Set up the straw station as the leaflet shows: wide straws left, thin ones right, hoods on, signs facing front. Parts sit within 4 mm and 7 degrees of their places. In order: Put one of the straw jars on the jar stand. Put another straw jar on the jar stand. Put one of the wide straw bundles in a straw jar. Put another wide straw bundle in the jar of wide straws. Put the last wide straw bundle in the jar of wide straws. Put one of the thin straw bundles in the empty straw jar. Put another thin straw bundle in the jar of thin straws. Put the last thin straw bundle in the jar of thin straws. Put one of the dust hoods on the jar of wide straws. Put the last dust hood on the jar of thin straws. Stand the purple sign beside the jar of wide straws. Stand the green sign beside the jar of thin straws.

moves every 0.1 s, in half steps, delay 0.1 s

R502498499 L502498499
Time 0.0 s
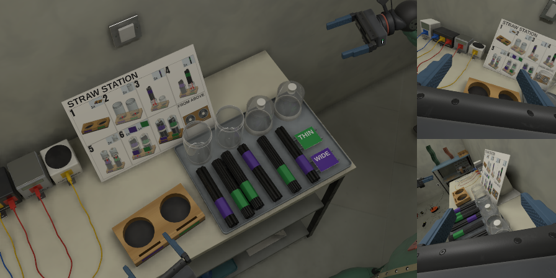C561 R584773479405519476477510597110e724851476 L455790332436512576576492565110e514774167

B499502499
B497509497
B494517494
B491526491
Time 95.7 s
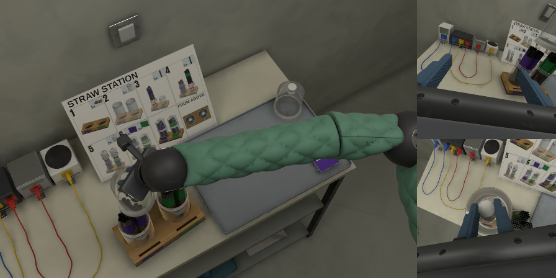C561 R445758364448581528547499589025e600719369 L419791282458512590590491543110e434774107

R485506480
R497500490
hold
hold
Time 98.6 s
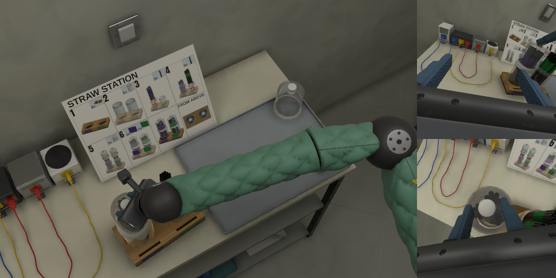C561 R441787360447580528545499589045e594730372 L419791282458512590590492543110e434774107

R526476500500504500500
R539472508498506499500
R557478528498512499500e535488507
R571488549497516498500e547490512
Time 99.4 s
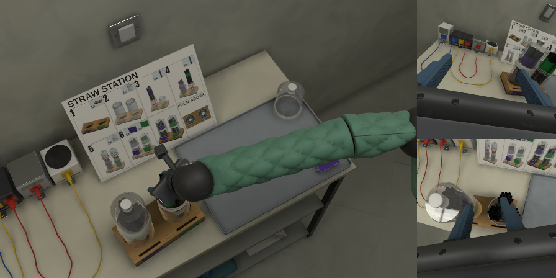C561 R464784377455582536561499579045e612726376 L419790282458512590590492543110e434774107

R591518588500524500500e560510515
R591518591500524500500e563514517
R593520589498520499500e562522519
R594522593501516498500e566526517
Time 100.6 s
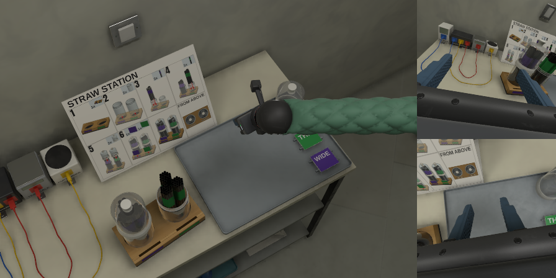C561 R521799434471582550586499552045e660739384 L419790282458512590590491543110e434774107

R591522588502512501500e547532502
R593522589502512501500e543530501
R591524588502512501500e537532502
R593524589502514501500e538532500
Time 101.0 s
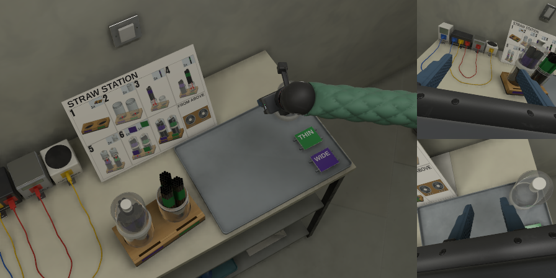C561 R542805455475581553590499543045e675747383 L419790282458512590590492543110e434774107

R585520583502512501500e530530501
R573516571503510500500e523524500
R551510548503506500500e509516502
R535506530502504501500e503510502
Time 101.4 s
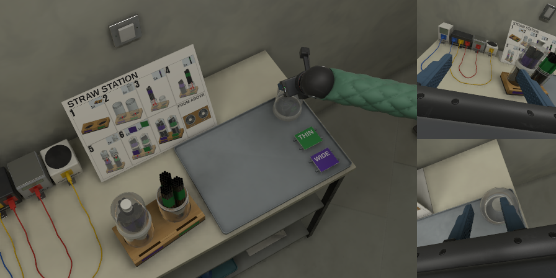C561 R557809470479580556593499537045e682751383 L419790282458512590590492543110e434774106

R516502512502502501500
hold
R501498498
hold
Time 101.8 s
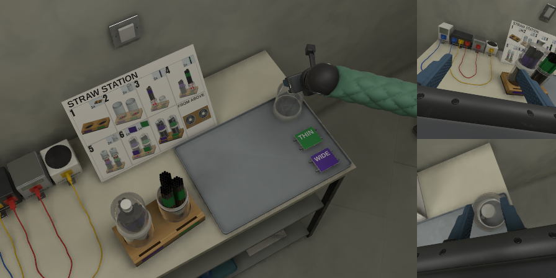C561 R559810471479580556593499536045e683752382 L419790282458512590590492543110e434774107

hold
hold
hold
R500498497
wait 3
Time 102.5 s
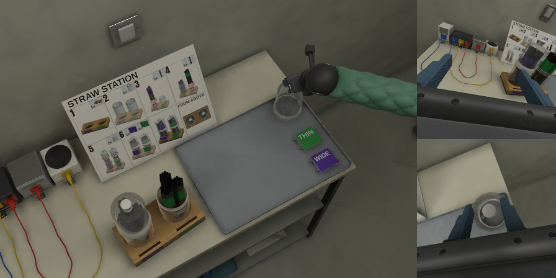C561 R559810471479580556593499536045e683752383 L419790282458512590590492543110e434774107

R503502500
R503510500
R501522498
R501528498
R501530498
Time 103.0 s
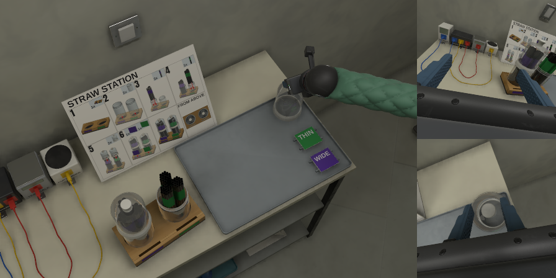C561 R559814471479580556593499536045e682754383 L419790282458512590590492543110e434774107

R503526500
R503520500
R503512500
R501502498
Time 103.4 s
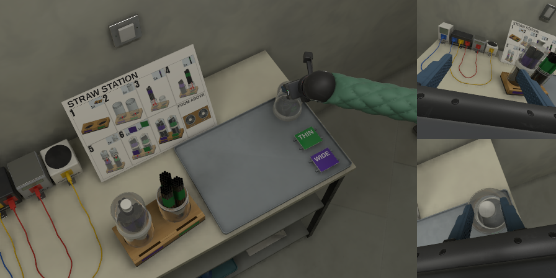C561 R559819471479580556593499536045e682755384 L419790282458512590590492543110e434774107

hold
hold
hold
R503498500500500500469
hold
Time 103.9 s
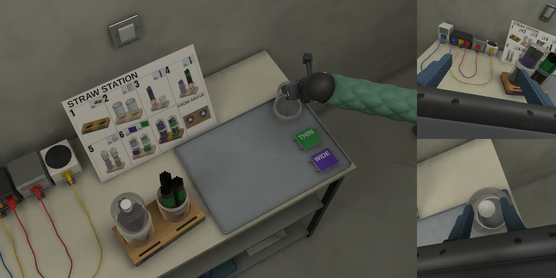C561 R559819471479580556593499536045e682756384 L419790282458512590590492543110e434774107

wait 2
R501496498
hold
R501490498
R501482498
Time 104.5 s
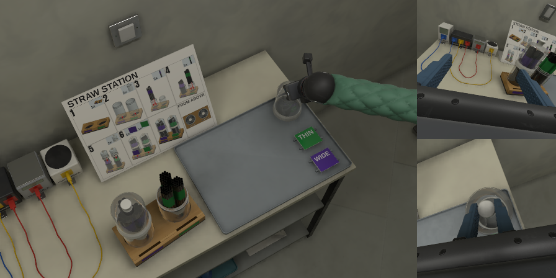C561 R559820471479580556593499536026e682756384 L419790282458512590590492543110e434774107

R501462498e490488500
R501442498e490478497
R495428491e487474497
R482418478500496500500e481472498
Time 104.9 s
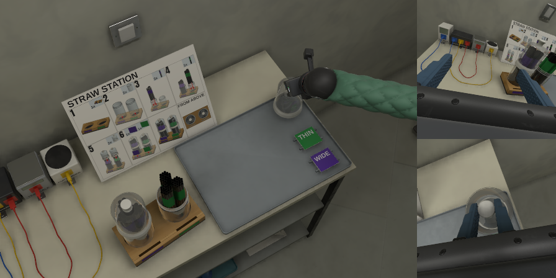C561 R559813471479580556593499536026e683753383 L419790282458512590590492543110e434774107

R463418460498492499500e473468499
R444424442498488499500e463468501
R429428428498486499500e458466502
R423430418498482499500e453464501
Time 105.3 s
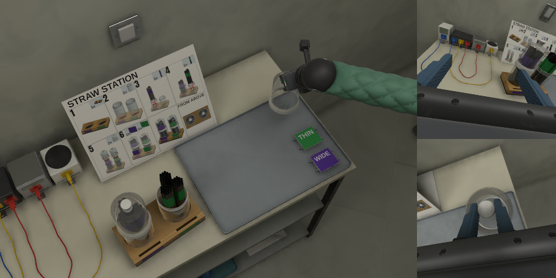C561 R551797464476580555591499541026e680746382 L419790282458512590590492543110e434774106

R418432414497482500500e449464500
R419432415497482500500e444462499
R419430415498482499500
R422432418500482500500
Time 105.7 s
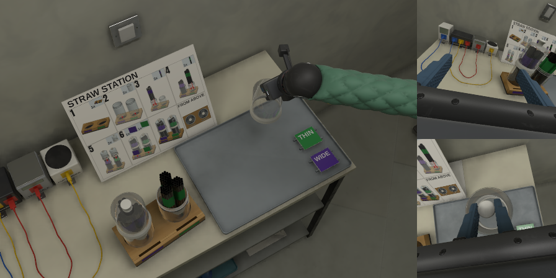C561 R534783446470581550585499552026e671738381 L419790282458512590590491543110e434774107

R420434418499482502500e438466497
R419432415499482502500e434462493
R419432415500482500500e431464493
R418430414500482500500e429466492
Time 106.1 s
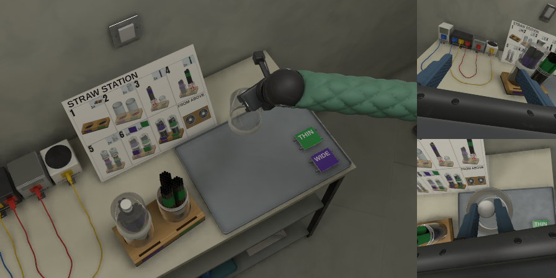C561 R516769429464582546578499562026e660730380 L419790282458512590590491543110e434774107

R421432416502482501500e428468491
R422436418500482503500e429472489
R421446416500482503500e425474489
R421464416502484501500e422478489
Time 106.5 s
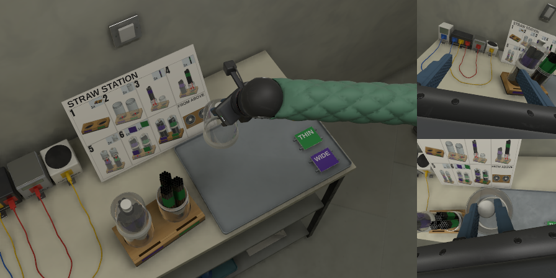C561 R498755411458581541569499572026e647722377 L419791282458512590590491543110e434774107

R419492415502486501500e421486490
R416516413500488503500e417494492
R421532419500490503500e420502495
R431534427502492501500e423504494
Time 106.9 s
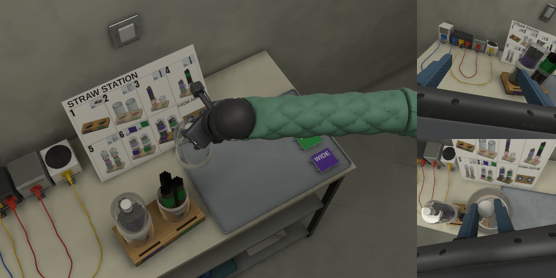C561 R480753393454581537561499579026e632717374 L419791282458512590590491543110e434774107

R445530438502492501500e434506493
R465520457
R483508476
hold
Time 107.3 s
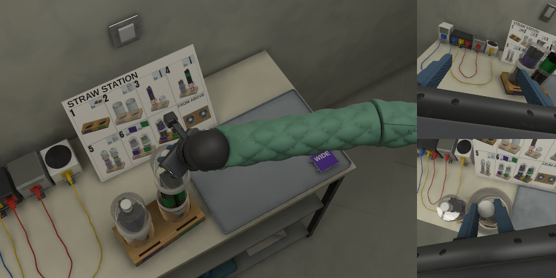C561 R468760381452580535557499582026e621717373 L419791282458512590590491543110e434774107

hold
R504498501
hold
hold
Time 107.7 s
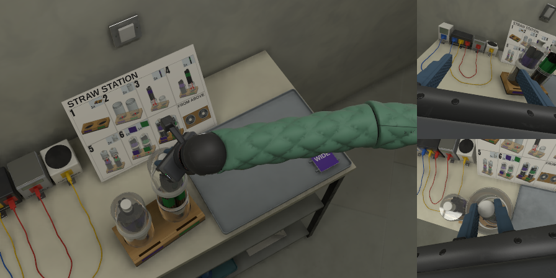C561 R467761379451580535557499582026e620717373 L419790282458512590590492543110e434774107

hold
R504496501
hold
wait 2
R504502498
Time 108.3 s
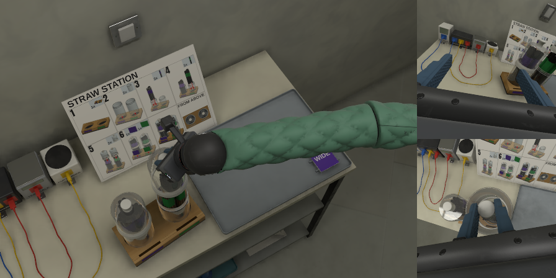C561 R467761380451580535557499582026e620717373 L419790282458512590590492543110e434774107

R504510498
R504526501
R504542501
R503556500
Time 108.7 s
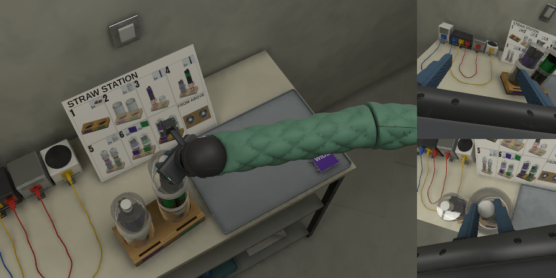C561 R467765380451580535557499582026e620718373 L419790282458512590590492543110e434774107

R503562500e484526513
R503560500e486524512
R504552498e486524512
R504544498e487524510
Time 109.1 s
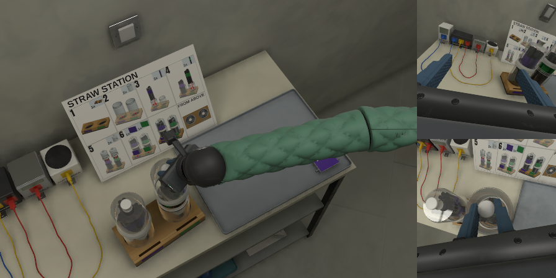C561 R467778380451580535557499582026e619722376 L419791282458512590590491543110e434774107

R503532500e487520507
R504526498e487518507
R504518498e488514506
R503512500e488510503
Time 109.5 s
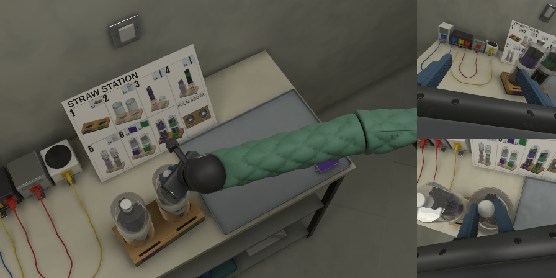C561 R467785380451580535557499582026e619726377 L419790282458512590590491543110e434774107

R503508500
hold
hold
hold
R503498500500498500540
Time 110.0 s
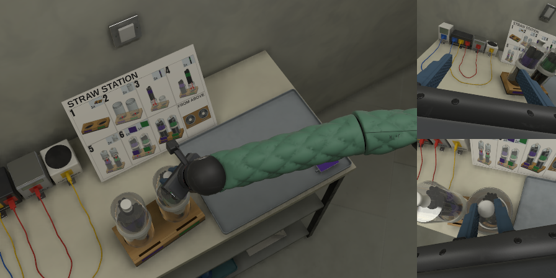C561 R467787380451580535557499582026e619726378 L419790282458512590590492543110e434774107

R503498500500498500540
R503498500500500500540
R503498500500500500537
hold
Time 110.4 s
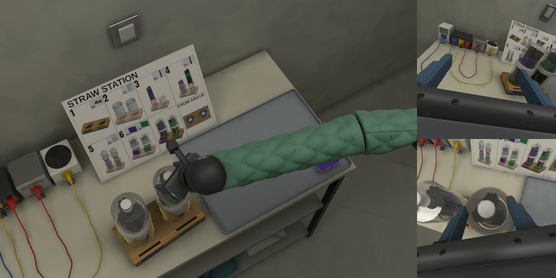C561 R467787380451580535557499582066e619726378 L419791282458512590590492543110e434774107

hold
hold
hold
R505492497
R509486495
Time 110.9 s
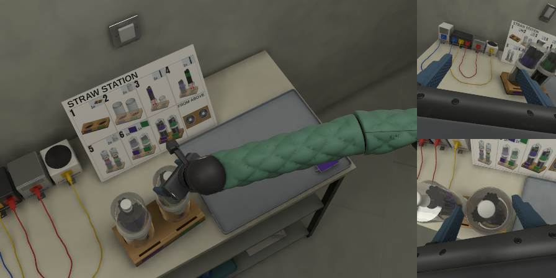C561 R467787380451580535556499583082e619726378 L419790282458512590590492543110e434774107

R519478495
R534472496497502498500
R554472502491504495500
R577478516486506492500
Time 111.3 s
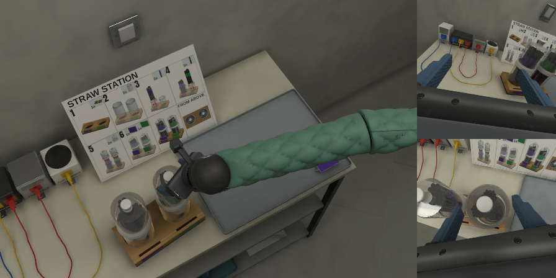C561 R470784379452581534557499582082e622725378 L419791282458512590590491543110e434774107

R594496529480508487500e560514515
R607516542475508483500e566524517
R609538546474510482500e563538520
R611554550474510482500e562546522
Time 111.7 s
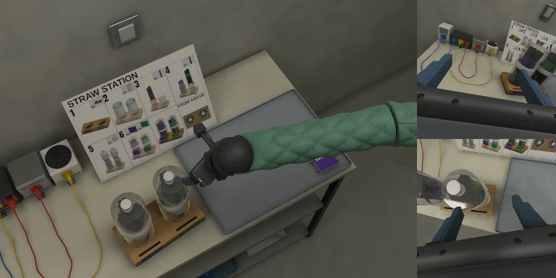C561 R488783384460588525561505579082e637727380 L419790282458512590590492543110e434774107

R606560546475510480500
R607562545475510480500
R606562544477510481500
R606562544478510480500e548542510
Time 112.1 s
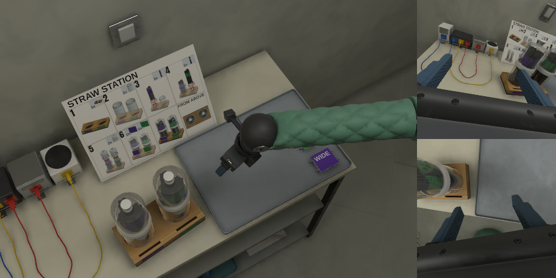C561 R514797395476597509569511572082e655739384 L419790282458512590590492543110e434774107

R607562545478512480500e543536507
R607562545478512480500e541538507
R607562545479510478500e538540507
R605562545479510478500e531538507
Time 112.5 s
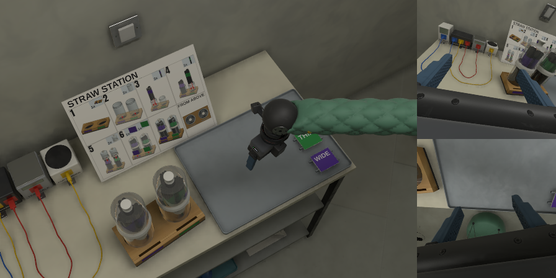C561 R536811405490599494576512564082e667746385 L419790282458512590590492543110e434774107

R605560545479510478500e529536505
R607558545480512477500e525536504
R606558544480510477500e520532503
R605558545480510477500
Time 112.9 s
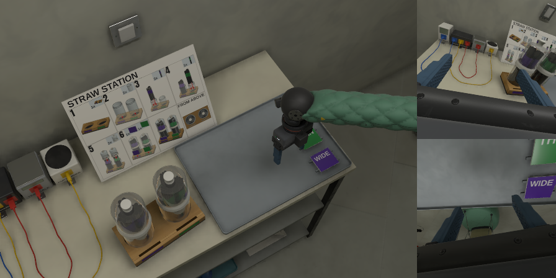C561 R555822413503598481582509557082e674752385 L419790282458512590590492543110e434774107

R600556544482510478500
R592552538485508478500
R572538529488506483500
R548524520493504489500
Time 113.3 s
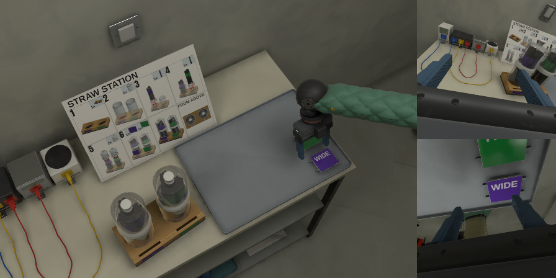C561 R576834422516593467586503551082e679759385 L419790282458512590590492543110e434774106

R527512511497502495500e489504504
hold
R503498500
R501498498501500498500
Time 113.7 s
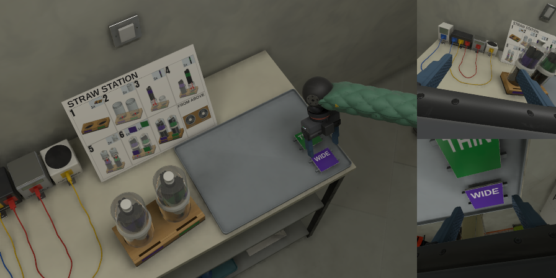C561 R583838425520591463587500549082e680760385 L419790282458512590590492543110e434774106

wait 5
R501498498
hold
hold
R500502500
